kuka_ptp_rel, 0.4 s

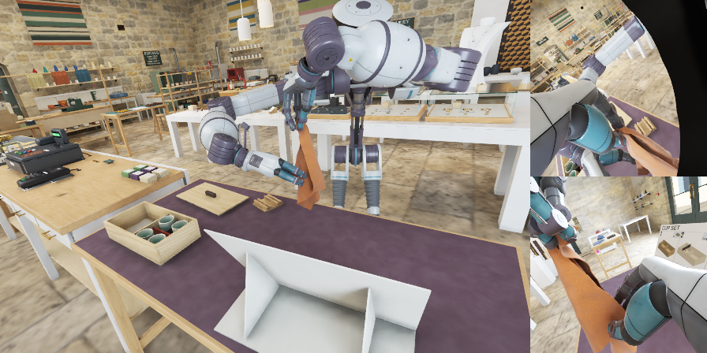R joints 91 62 -80 89 147 -58 -20, 680 -231 1081, -46 67 -59, 78 62 9, 29, tips 22 33 153, 30 82 155, 6 83 155. L joints 113 4 -76 63 131 -93 -74, 660 -216 1242, -11 -10 -99, 74 65 -14, 0, tips 21 -52 153, 31 -66 155, 4 -62 155. Torso joints 503. Base. Camera 1463 -105 1421, -88 -26 -39, -24 97 -11

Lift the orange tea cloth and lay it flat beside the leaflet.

R: GRIP(15.6)
R: SET_thumb({thumb_x 0.2, thumb_y 4.6, thumb_z 0.0})
R: SET_index({index_x 0.0, index_y -5.8, index_z 0.0})
R: SET_middle({middle_x 0.0, middle_y -5.9, middle_z 0.0})
L: GRIP(0.3)
